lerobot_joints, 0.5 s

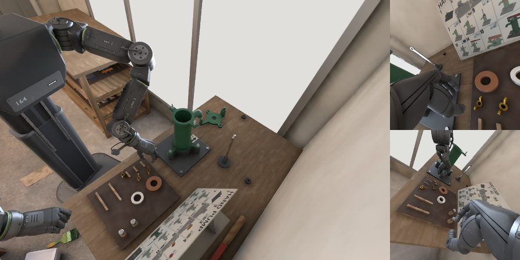R joints 103 79 -124 116 96 -35 -21, 441 -282 204, 0 0 -100, 64 77 0, 10, tips 14 23 91, 14 55 92, 6 37 62, -8 34 56, -18 33 50. L joints 84 20 -120 102 39 -75 121, 505 66 106, 0 0 -100, -94 -33 0, 28, tips 12 -19 105, 20 -59 105, 5 -60 105, -8 -34 55, -18 -33 50. Torso joints 801. Base. Camera 828 -253 839, -22 60 -77, 90 43 7
{"right_j1.pos": 103.3, "right_j2.pos": 79.2, "right_j3.pos": -123.9, "right_j4.pos": 116.3, "right_j5.pos": 96.2, "right_j6.pos": -34.7, "right_j7.pos": -21.4, "right_grip.pos": 12, "right_thumb_x.pos": 14.2, "right_thumb_y.pos": 23.4, "right_thumb_z.pos": 91.0, "right_index_x.pos": 14.4, "right_index_y.pos": 55.4, "right_index_z.pos": 92.1, "right_middle_x.pos": 5.6, "right_middle_y.pos": 36.6, "right_middle_z.pos": 62.0, "right_ring_x.pos": -8.4, "right_ring_y.pos": 33.8, "right_ring_z.pos": 55.6, "right_little_x.pos": -18.0, "right_little_y.pos": 32.7, "right_little_z.pos": 49.9, "left_j1.pos": 83.9, "left_j2.pos": 20.4, "left_j3.pos": -120.1, "left_j4.pos": 101.7, "left_j5.pos": 39.4, "left_j6.pos": -75.2, "left_j7.pos": 120.6, "left_grip.pos": 34, "left_thumb_x.pos": 12.4, "left_thumb_y.pos": -19.2, "left_thumb_z.pos": 104.6, "left_index_x.pos": 20.2, "left_index_y.pos": -59.1, "left_index_z.pos": 105.4, "left_middle_x.pos": 5.1, "left_middle_y.pos": -59.8, "left_middle_z.pos": 105.4, "left_ring_x.pos": -8.4, "left_ring_y.pos": -33.6, "left_ring_z.pos": 55.5, "left_little_x.pos": -18.2, "left_little_y.pos": -32.9, "left_little_z.pos": 50.3, "t1.pos": 801.2, "forward.pos": 0.0, "left.pos": 0.0, "turn_left.pos": 0.0}

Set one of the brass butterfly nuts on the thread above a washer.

{"right_j1.pos": 103.3, "right_j2.pos": 79.1, "right_j3.pos": -123.9, "right_j4.pos": 116.3, "right_j5.pos": 96.3, "right_j6.pos": -34.7, "right_j7.pos": -21.4, "right_grip.pos": 12, "right_thumb_x.pos": 14.1, "right_thumb_y.pos": 23.6, "right_thumb_z.pos": 90.9, "right_index_x.pos": 14.3, "right_index_y.pos": 55.3, "right_index_z.pos": 92.0, "right_middle_x.pos": 5.6, "right_middle_y.pos": 36.9, "right_middle_z.pos": 61.6, "right_ring_x.pos": -8.4, "right_ring_y.pos": 33.8, "right_ring_z.pos": 55.7, "right_little_x.pos": -17.8, "right_little_y.pos": 32.7, "right_little_z.pos": 49.9, "left_j1.pos": 76.9, "left_j2.pos": 15.1, "left_j3.pos": -121.5, "left_j4.pos": 92.0, "left_j5.pos": 35.6, "left_j6.pos": -72.4, "left_j7.pos": 123.2, "left_grip.pos": 35, "left_thumb_x.pos": 12.5, "left_thumb_y.pos": -18.8, "left_thumb_z.pos": 104.8, "left_index_x.pos": 20.0, "left_index_y.pos": -58.4, "left_index_z.pos": 105.3, "left_middle_x.pos": 5.2, "left_middle_y.pos": -59.7, "left_middle_z.pos": 105.8, "left_ring_x.pos": -8.4, "left_ring_y.pos": -33.6, "left_ring_z.pos": 55.1, "left_little_x.pos": -17.6, "left_little_y.pos": -32.9, "left_little_z.pos": 50.1, "t1.pos": 801.1, "forward.pos": 0.0, "left.pos": 0.1, "turn_left.pos": 0.0}
